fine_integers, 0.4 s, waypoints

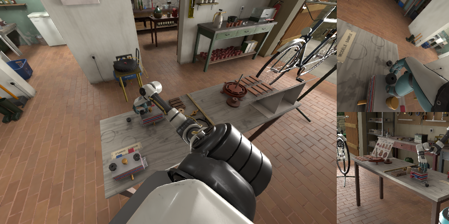R 521 -355 122, 0 -2 -100, 79 61 -1, 39, tips 15 19 124, 24 74 126, 7 74 125, -10 40 66, -22 39 60. Base. Head -50 49. Camera 43 -66 729, 42 -50 -75, -77 -64 0
52149,-35470,12232,13789,28182,-247,3947,1477,1941,12438,2389,7364,12563,670,7412,12503,-1009,4010,6573,-2151,3894,5958,0,0,0,-8773,8498

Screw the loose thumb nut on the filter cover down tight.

52343,-35508,12341,2217,31376,-66,2914,1477,2441,12438,2389,6764,12563,671,6912,12503,-1018,4011,6608,-2126,3902,5965,15,5,0,-8762,8500
